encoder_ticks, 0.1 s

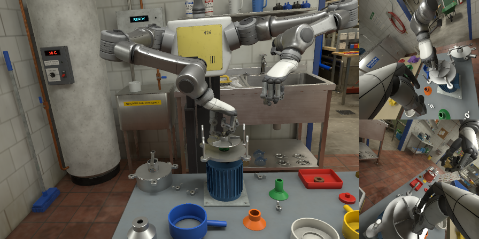R joints 85 32 -88 93 109 -41 -34, 598 85 242, 1 0 -100, -18 98 0, 7, tips 17 34 122, 18 66 122, 7 48 68, -11 47 61. L joints 69 83 -75 129 75 -42 23, 574 250 341, -1 0 -100, -71 71 1, 9, tips 17 -33 122, 18 -69 124, 7 -47 80, -11 -43 72. Torso joints 824. Base. Camera 1456 42 602, -94 -12 -32, -10 99 -7
3017,2407,1046,3102,3286,1581,1661,7,17,34,122,18,66,122,7,48,68,-11,47,61,2830,2994,1195,3516,2899,1572,2315,9,17,-33,122,18,-69,124,7,-47,80,-11,-43,72,824,0,0,2048

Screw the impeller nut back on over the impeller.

2977,2321,1164,2932,3401,1307,1281,7,17,34,123,19,67,123,7,47,71,-11,46,63,2830,2996,1196,3516,2901,1574,2312,9,16,-33,122,18,-69,124,6,-47,80,-11,-43,72,824,0,0,2048
